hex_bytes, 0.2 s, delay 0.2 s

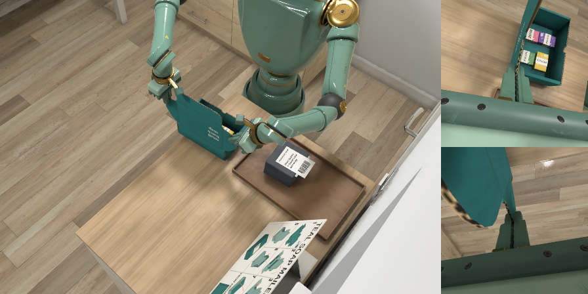R -165 1091 909, 0 100 5, -61 4 -79, 2. L 63 1093 748, -56 74 36, 52 -3 85, 2. Base. Camera 2061, 2 84 55, 100 -2 0

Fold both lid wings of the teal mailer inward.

80B77780F7BE825A07FFF7F287580999E8266E4FFF800800800
